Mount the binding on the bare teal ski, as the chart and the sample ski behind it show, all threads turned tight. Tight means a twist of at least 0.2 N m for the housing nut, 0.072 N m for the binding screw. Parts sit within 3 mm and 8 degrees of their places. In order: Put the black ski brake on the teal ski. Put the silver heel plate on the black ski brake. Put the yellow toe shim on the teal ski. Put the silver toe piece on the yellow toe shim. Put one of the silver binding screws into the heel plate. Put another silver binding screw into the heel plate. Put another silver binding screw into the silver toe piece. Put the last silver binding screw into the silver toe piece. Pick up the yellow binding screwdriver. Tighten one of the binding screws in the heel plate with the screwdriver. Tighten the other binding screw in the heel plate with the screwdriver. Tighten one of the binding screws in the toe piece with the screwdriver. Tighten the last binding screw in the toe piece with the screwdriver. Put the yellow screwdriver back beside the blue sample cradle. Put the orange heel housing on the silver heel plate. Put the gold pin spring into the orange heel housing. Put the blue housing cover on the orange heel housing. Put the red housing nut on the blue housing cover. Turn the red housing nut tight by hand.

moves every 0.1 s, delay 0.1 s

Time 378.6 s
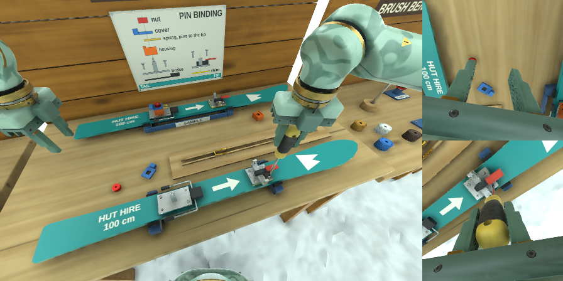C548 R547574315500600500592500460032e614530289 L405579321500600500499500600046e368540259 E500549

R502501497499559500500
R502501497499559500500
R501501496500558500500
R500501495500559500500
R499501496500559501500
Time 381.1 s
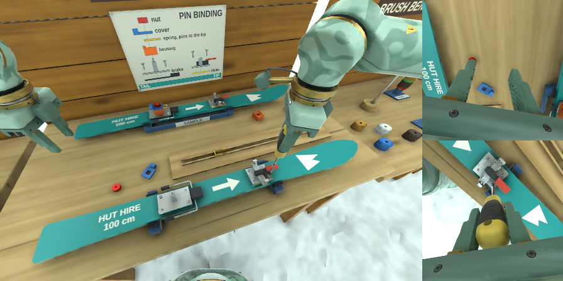C548 R544572313500600500501500600032e613521289 L405579321500600500499500600046e368540259 E500549

R501499496499442501500
R502500496499442500500
R502500497500442500500
R503500498500441500500
R503500498500445500500
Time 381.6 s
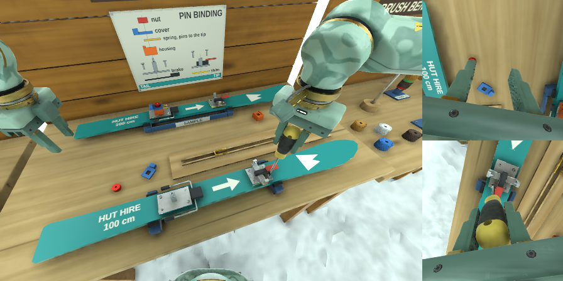C548 R545572312500600500411500545032e613517287 L405579321500600500499500600046e368540259 E500549

R502500498500466500500
R501500499500488500500
hold
hold
R500502499
R499505499500504500500
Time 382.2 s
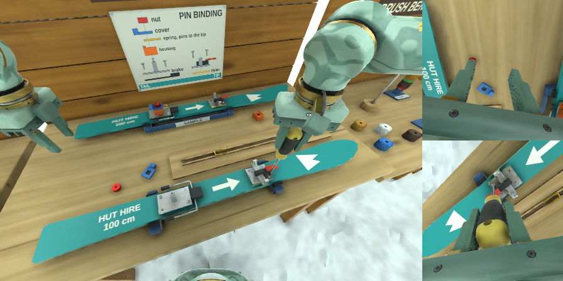C548 R546573312500600500401500517032e614516286 L405579321500600500499500600046e368540259 E500549

R498504500500525500500
R497501501500547500500
R497500502500556500500
R498500502500558500500
R499500502501558500500
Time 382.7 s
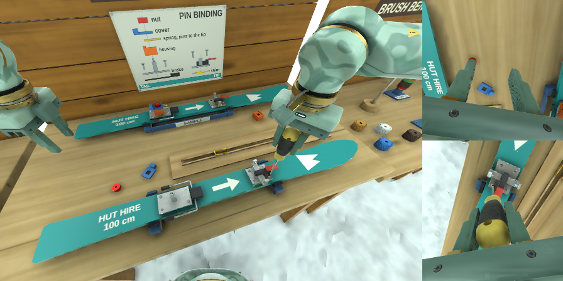C548 R545574312501600500435501576032e613520288 L405579321500600500499500600046e368540259 E500549

R499500503501559500500
R500500503500559500500
R501500503500559500500
R501500503500558500500
R502500502500558500500
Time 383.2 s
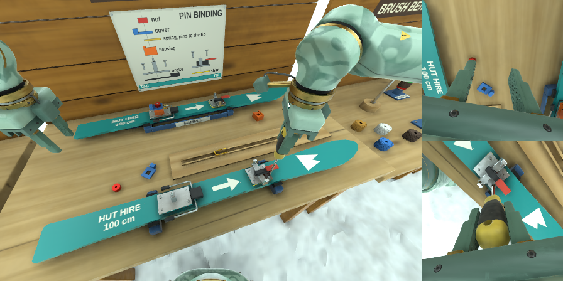C548 R545574314500600500541500591032e612524289 L405579320500600500499500600046e368540259 E500549

R502500501500558499500
R503500501500559500500
R503500500500559500500
R503500499500559500500
R503501499500559500500
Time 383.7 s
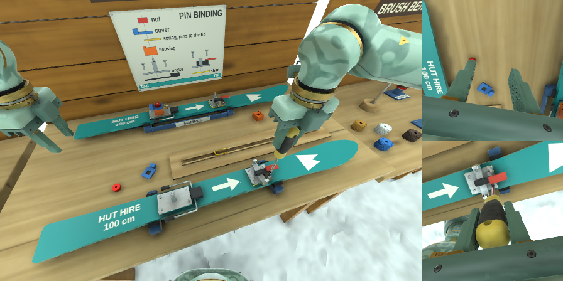C548 R546574315500600500600500491032e613530290 L405579321500600500499500600046e368540259 E500549

R503501498500558500500
R502501497500558500500
R502501497500558500500
R501501496499559500500
R500501496500559500500
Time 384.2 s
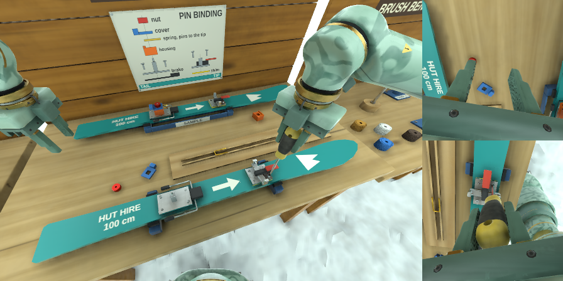C548 R548574314500600500536500407032e614536290 L405579321500600500499500600046e368540259 E500549

R499501496500558500500
R499500496500554501500
R499497497500534501500
R499493499499508501500
R499494501499477501500
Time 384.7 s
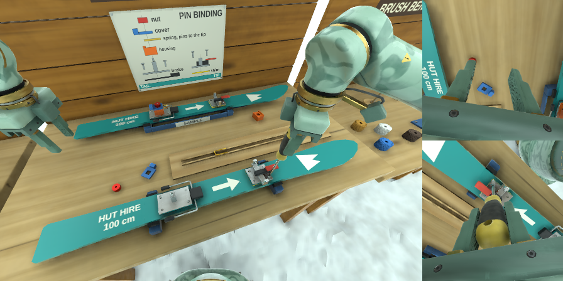C548 R547573313500600500465500406032e613539290 L405579320500600500499500600046e368540259 E500549

R500497503500453501500
R501499503500443501500
R501499503501441500500
R499499503501441500500
R498499502500442501500
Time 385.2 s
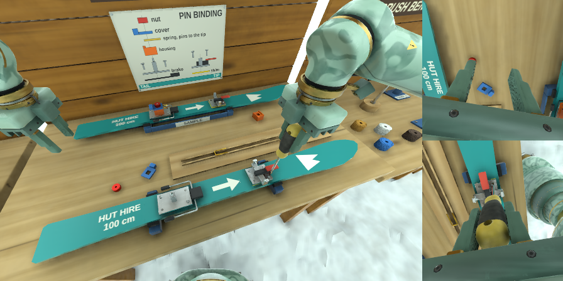C548 R547572314500600500561500421032e614532290 L405579321500600500499500600046e368540259 E500549

R497499501500442501500
R497499501500442500500
R497499501500441500500
R497499500500442501500
R497500499500442501500
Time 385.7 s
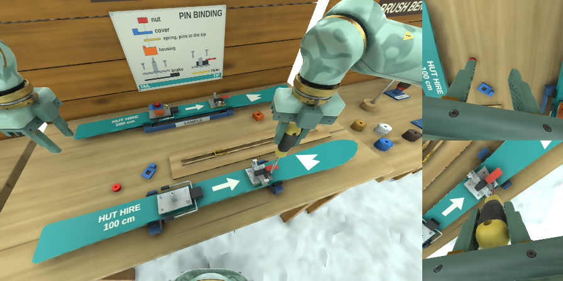C548 R546572315501600500600499510032e613526289 L405579321500600500499500600046e368540259 E500549

R497499498500441501500
R498499497500442501500
R498499497500442500500
R499499496500441500500
R499499496500442501500
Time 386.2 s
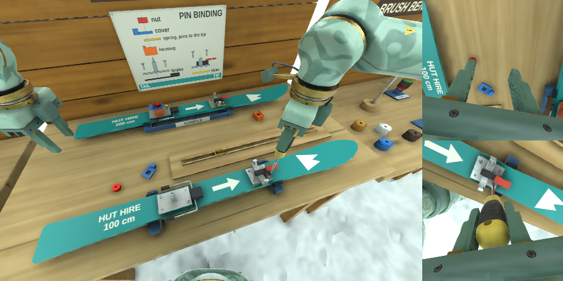C548 R545572314501600500524500597032e612521289 L405579321500600500499500600046e368540259 E500549

R500499496500442501500
R501499496500441500500
R502499496500441500500
R502500497500442500500
R503500497500442500500
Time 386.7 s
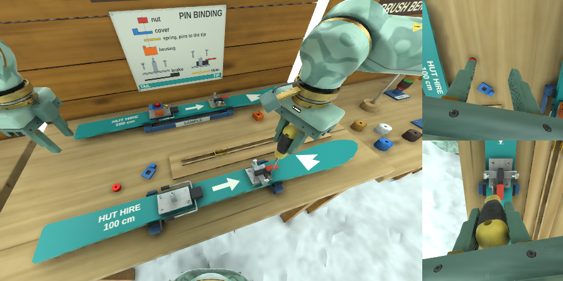C548 R545572312500600501431500572032e613517287 L405579321500600500499500600046e368540259 E500549

R503500498500445500500
R502500498499467500500
R501500499499489500500
R500500500500498500500
hold
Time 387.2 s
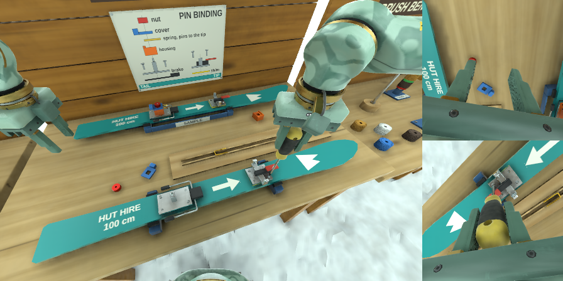C548 R546573311500600500401500517032e614516286 L405579321500600500499500600046e368540259 E500549

hold
R500502499
R500505500500504500500
R498504501500525500500
R497501501500547500500
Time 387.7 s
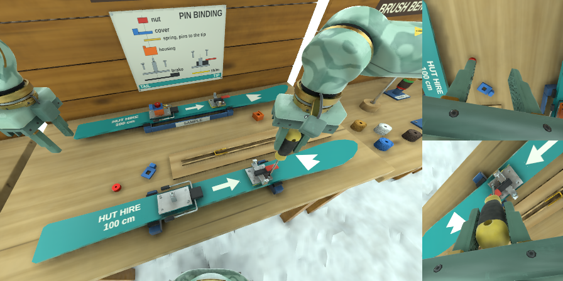C548 R546574312500600500405500533032e613517287 L405579321500600500499500600046e368540259 E500549

R497500501501556500500
R498500502501558500500
R498500503500559500500
R499500504500559500500
R500500503501559500500
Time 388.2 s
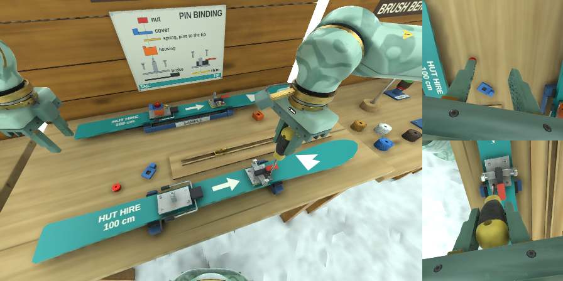C548 R544574313501600500498500600032e612521289 L405579320500600500499500600046e368540259 E500549

R501500503501558500500
R502500503501558500500
R502500502500558499500
R503500502500558499500
R503500501500558499500
